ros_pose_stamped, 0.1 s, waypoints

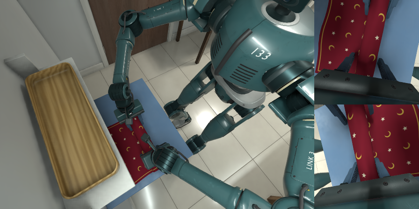R 461 -49 794, -8 37 -93, 100 1 -8, 47. L 462 89 796, 8 -36 -93, -100 0 -8, 67. Base. Camera 528 186 1503, -26 -35 -90, -87 49 5
right_pose: {position: {x: 0.4611, y: -0.0492, z: 0.7940}, orientation: {x: -0.697, y: -0.691, z: -0.103, w: 0.161}}
right_gripper: {position: 0.0466}
left_pose: {position: {x: 0.4617, y: 0.0885, z: 0.7959}, orientation: {x: 0.691, y: -0.698, z: 0.158, w: 0.102}}
left_gripper: {position: 0.0675}
base: {forward: 0.0000, left: 0.0000, turn_left: 0.000}

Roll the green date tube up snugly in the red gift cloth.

right_pose: {position: {x: 0.4622, y: -0.0493, z: 0.7932}, orientation: {x: -0.707, y: -0.655, z: 0.007, w: 0.266}}
right_gripper: {position: 0.0367}
left_pose: {position: {x: 0.4600, y: 0.0883, z: 0.7921}, orientation: {x: 0.656, y: -0.706, z: 0.265, w: -0.009}}
base: {forward: -0.0009, left: -0.0010, turn_left: 0.000}
